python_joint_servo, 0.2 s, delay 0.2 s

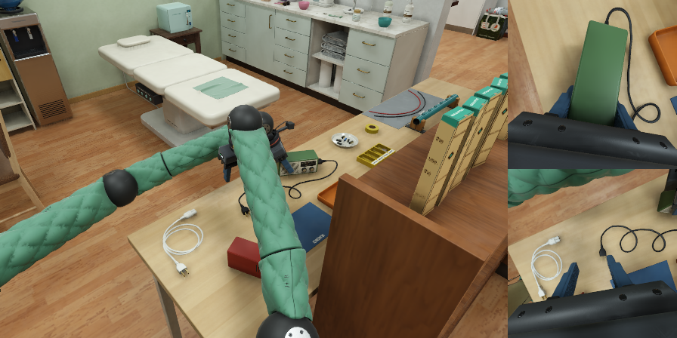R joints 90 8 -63 75 -94 100 -15, 862 161 169, 4 27 -96, 99 -17 0, 52. L joints 83 22 -60 48 71 -75 -10, 1150 221 34, 43 -26 -87, -52 -86 0, 60. Torso joints 452. Camera 376 -481 790, 52 61 -60, 75 -66 0
right.servo_j([1.564, 0.146, -1.093, 1.306, -1.645, 1.752, -0.258])
right.gripper.move(0.052)
left.servo_j([1.452, 0.384, -1.047, 0.837, 1.245, -1.313, -0.177])
left.gripper.move(0.060)
torso.move(0.452)

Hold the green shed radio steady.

right.servo_j([1.564, 0.147, -1.093, 1.309, -1.645, 1.752, -0.256])
left.servo_j([1.473, 0.430, -1.052, 0.908, 1.309, -1.358, -0.236])
left.gripper.move(0.050)
